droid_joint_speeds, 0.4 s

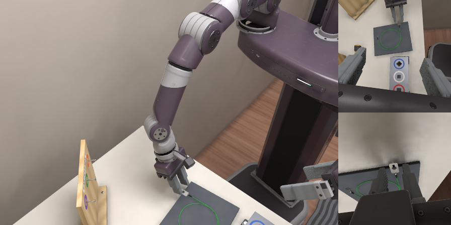R joints -10 78 13 58 36 39 52, 511 -23 35, -11 35 -93, -95 -31 -1, 28. L joints 34 37 2 114 55 55 10, 432 257 308, 24 -64 -73, -96 -6 -27, 94. Torso joints 843. Base. Camera 871 377 853, -45 -57 -69, -79 62 0

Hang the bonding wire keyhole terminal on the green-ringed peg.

[-0.02, 0.12, -0.02, -0.10, 0.02, 0.00, 0.00, 0.70, 0.00, 0.00, 0.00, 0.00, 0.00, 0.00, 0.00, 0.00, 0.000, 0.000, 0.000, 0.000]
